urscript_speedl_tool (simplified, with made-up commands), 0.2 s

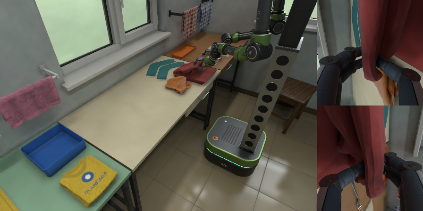R 378 698 1542, -70 52 49, -43 -85 29, 6, tips 0 -9 141, 12 14 146, -12 15 146. L 278 696 1380, -70 52 49, 43 85 -29, 4, tips 0 9 141, 12 -13 146, -12 -12 145. Base. Camera 979, -2 62 78, 100 3 0

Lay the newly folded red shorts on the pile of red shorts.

right: speedl(in_tool([-0.001, -0.066, -0.011, -0.05, 0.00, 0.00]), a=5)
right: rq_move(255)
right: set_thumb([0.000, 0.000, 0.000])
right: set_index([0.000, 0.000, 0.000])
right: set_middle([0.000, 0.000, 0.000])
left: speedl(in_tool([0.002, 0.069, -0.011, 0.05, -0.01, 0.01]), a=5)
left: rq_move(255)
left: set_thumb([0.000, 0.000, 0.000])
left: set_index([0.000, 0.000, 0.000])
left: set_middle([0.000, 0.000, 0.000])
set_base([0.000, 0.000, 0.00])
